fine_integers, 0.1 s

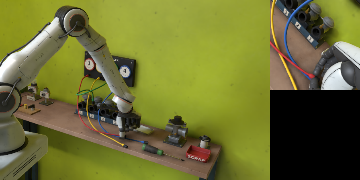R 582 -295 5, 1 -3 -100, 100 10 1, 0, tips 25 50 155, 26 79 157, 9 61 106, -14 57 94, -30 56 85. Base. Camera -765 -673 724, 92 23 -32, 27 -96 7
58184,-29450,491,20904,23067,-154,0,2470,5034,15480,2636,7921,15711,898,6140,10558,-1401,5678,9401,-3011,5555,8451,0,0,0

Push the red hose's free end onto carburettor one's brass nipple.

58212,-29473,530,20899,23065,-150,0,2467,5079,15402,2628,7672,15519,890,6161,10504,-1403,5729,9308,-3010,5547,8389,12,-3,-1
